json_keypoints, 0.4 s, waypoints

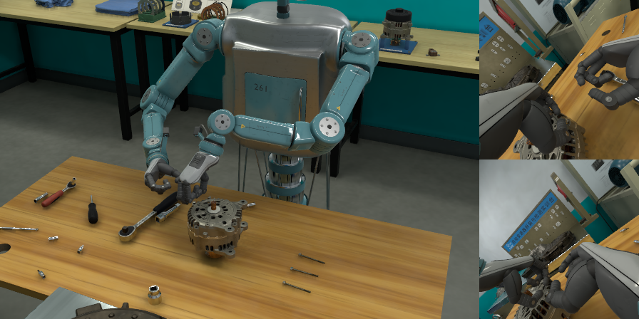R 539 -141 162, 30 95 -7, 95 -30 0, 10, tips 18 30 107, 17 65 108, 7 44 74. L 561 -78 140, 0 0 -100, -96 27 0, 5, tips 17 -32 106, 18 -62 108, 6 -44 74. Base. Camera 1671 512 958, -81 -33 -48, -38 93 -1
{"right": {"points": [502.4, -254.6, 170.7, 524.5, -136.1, 162.3, 553.1, -145.2, 162.3], "thumb": [17.6, 29.5, 106.6], "index": [17.5, 64.9, 107.7], "middle": [6.6, 44.0, 74.1]}, "left": {"points": [560.7, -78.2, 260.2, 548.5, -74.5, 140.2, 572.8, -81.2, 140.2], "thumb": [17.3, -32.4, 106.4], "index": [17.9, -61.5, 107.8], "middle": [6.1, -43.8, 74.0]}, "base": [0.0, 0.0, 0.000]}

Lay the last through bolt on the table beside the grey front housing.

{"right": {"points": [502.4, -254.7, 170.8, 524.6, -136.1, 162.4, 553.0, -145.2, 162.3], "thumb": [17.7, 29.3, 106.6], "index": [17.3, 65.0, 107.6], "middle": [6.5, 43.9, 73.8]}, "left": {"points": [560.5, -78.0, 245.4, 548.4, -74.3, 125.5, 572.6, -81.2, 125.4], "thumb": [17.4, -31.7, 105.9], "index": [18.6, -61.1, 107.7], "middle": [6.1, -43.9, 74.3]}, "base": [-0.1, 0.0, 0.000]}
